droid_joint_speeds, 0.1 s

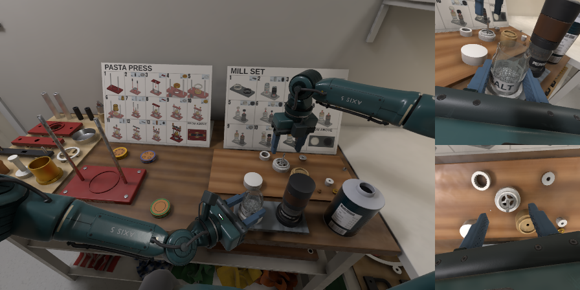R joints 86 58 -89 88 -92 87 -141, 501 -349 94, 0 0 -100, -16 -99 0, 68. L joints 76 10 -123 105 -46 -39 -56, 363 -181 55, 34 -92 -18, -94 -35 1, 51. Torso joints 335. Base. Camera 111 -22 493, 74 -20 -64, -26 -97 0

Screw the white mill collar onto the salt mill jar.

[-0.24, -0.04, -0.06, -0.07, -0.12, -0.27, -0.01, 0.38, 0.00, 0.00, 0.00, 0.00, 0.00, 0.00, 0.00, 0.62, 0.000, 0.000, 0.000, 0.00]
